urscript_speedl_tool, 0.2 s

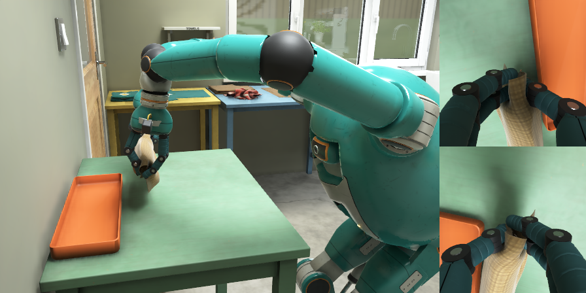R -210 315 1057, -16 99 -2, 90 15 42, 0, tips 0 -10 146, 12 1 147, -12 6 148. L -167 313 825, -16 99 -3, -99 -16 4, 0, tips 0 14 146, 12 -3 147, -12 -4 147. Base. Camera 1220, 0 30 95, 100 0 0

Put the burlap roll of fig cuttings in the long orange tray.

speedl(in_tool([-0.070, -0.196, 0.033, 0.24, 0.04, 0.00]), a=5) # right
rq_move(255) # right
set_thumb([0.000, 0.000, 0.000]) # right
set_index([0.000, 0.000, 0.000]) # right
set_middle([0.000, 0.000, 0.000]) # right
speedl(in_tool([0.143, 0.133, 0.032, -0.24, 0.07, -0.02]), a=5) # left
rq_move(255) # left
set_thumb([0.000, 0.000, 0.000]) # left
set_index([0.000, 0.000, 0.000]) # left
set_middle([0.000, 0.000, 0.000]) # left
set_base([0.000, 0.000, 0.00])
